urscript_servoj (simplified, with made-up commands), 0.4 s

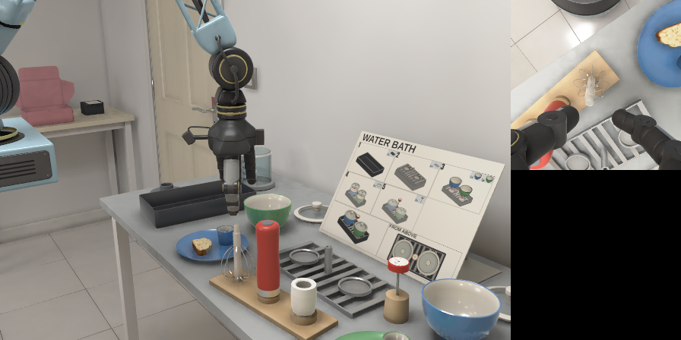R joints 36 28 8 128 -8 26 -77, 496 -246 201, 0 1 -100, 58 81 0, 35, tips 0 -30 176, 30 118 163, 0 28 178, -30 118 163. Torso joints 664. Camera -15 -1131 571, 52 81 -29, 84 -54 -2
servoj([0.6291, 0.4810, 0.1312, 2.2262, -0.1328, 0.4460, -1.3417])
rq_move(196)
set_thumb([0.000, -0.030, 0.176])
set_index([0.030, 0.118, 0.163])
set_middle([0.000, 0.028, 0.178])
set_ring([-0.030, 0.118, 0.163])
set_torso([0.664])

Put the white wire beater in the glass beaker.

servoj([0.6273, 0.5643, 0.1107, 2.2174, -0.1543, 0.3716, -1.3388])
rq_move(221)
set_thumb([0.000, -0.022, 0.176])
set_index([0.030, 0.125, 0.157])
set_middle([0.000, 0.020, 0.178])
set_ring([-0.030, 0.125, 0.157])
